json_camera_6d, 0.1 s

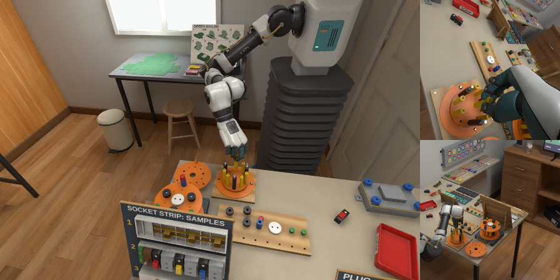R 93 53 759, 3 75 66, 50 56 -67, 2, tips 15 37 124, 24 54 125, 6 54 125, -10 43 56, -22 42 51. Base. Camera 685, -4 -76 -65
{"arm": {"position": [0.093, 0.053, 0.759], "rotation": [0.867, -0.347, 0.357, 0.497, 0.557, -0.666], "gripper": 0.002, "thumb": [0.015, 0.037, 0.124], "index": [0.024, 0.054, 0.125], "middle": [0.006, 0.054, 0.125], "ring": [-0.010, 0.043, 0.056], "little": [-0.022, 0.042, 0.051]}, "base": [0.000, 0.000, 0.000]}

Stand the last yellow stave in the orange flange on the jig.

{"arm": {"position": [0.077, 0.057, 0.797], "rotation": [0.843, -0.375, 0.385, 0.536, 0.536, -0.653], "gripper": 0.000, "thumb": [0.016, 0.045, 0.121], "index": [0.023, 0.050, 0.124], "middle": [0.006, 0.051, 0.124], "ring": [-0.011, 0.043, 0.056], "little": [-0.022, 0.042, 0.050]}, "base": [0.000, 0.000, 0.000]}
